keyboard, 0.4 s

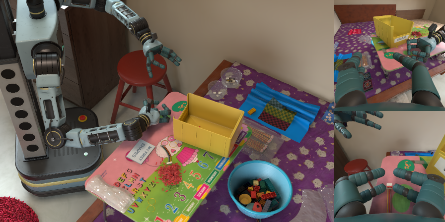R -22 1503 1370, 50 29 82, 85 0 -52, 14, tips 19 -15 109, 19 15 109, -19 15 109, -19 -15 109. L -11 1420 1517, 51 34 -79, -84 0 -54, 64, tips 19 14 131, 19 -66 131, -19 -66 131, -19 67 131. Camera 2259, 0 75 67, 100 0 0

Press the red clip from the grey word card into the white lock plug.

R> x11 thumb 0 7 0 index 0 -6 0 middle 0 -7 0 ring 0 7 0
